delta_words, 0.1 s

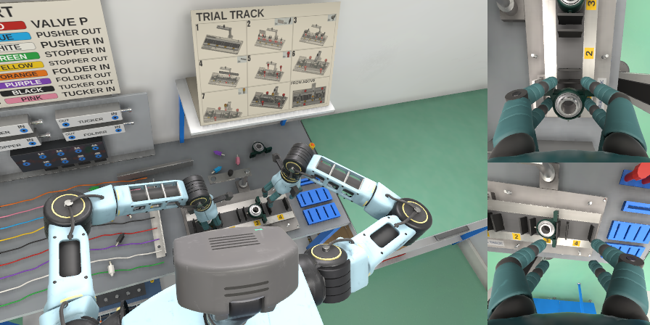R 264 960 485, 0 100 -1, 90 0 43, 63, tips 18 -40 131, 19 40 131, -19 40 131, -19 -40 131. L 52 1029 425, 26 96 8, 31 0 -95, 33, tips 19 25 131, 19 -24 131, -19 -30 132, -19 30 132. Base. Camera 1107, 13 84 52, 99 -15 0

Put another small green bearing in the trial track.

R tipaway 0 open 1t500500500i500500500m500500500r500500500 L right 3 down 1 near 1 tipleft 1 open 7t500503500i500496500m500541482r500459482 B500500500
